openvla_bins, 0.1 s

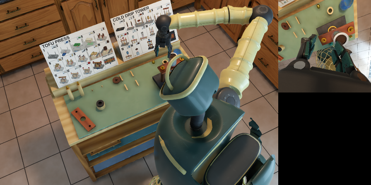R 142 -237 1738, 5 55 83, 98 14 -15, 58. Base. Camera 1627, -6 -55 -83

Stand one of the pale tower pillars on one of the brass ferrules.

109 132 129 128 128 128 133 128 128 128
